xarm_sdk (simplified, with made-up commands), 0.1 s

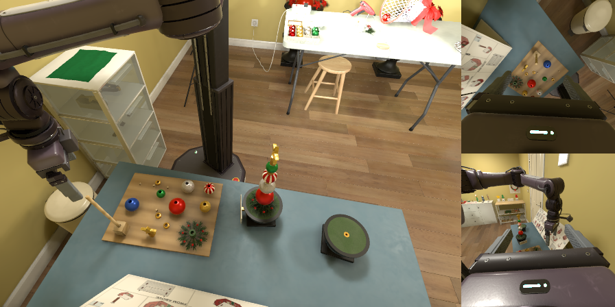R 530 -55 553, -17 98 -7, 98 17 10, 110. L 572 218 339, 4 -3 -100, -35 -94 1, 110. Base. Camera 560 669 765, -48 -40 -78, -65 76 1
right.set_servo_cartesian([529.7, -54.6, 552.6, 125.9, -83.2, 154.0])
right.set_gripper_position(850)
left.set_servo_cartesian([571.6, 217.6, 338.5, 179.2, -3.1, -20.6])
left.set_gripper_position(850)
base.move(0.0, 0.0, 0.0)

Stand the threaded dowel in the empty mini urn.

right.set_servo_cartesian([529.2, -55.6, 551.7, 125.7, -83.2, 154.2])
left.set_servo_cartesian([583.6, 197.3, 328.6, 180.0, -0.5, -19.9])
base.move(0.0, -0.1, 0.0)
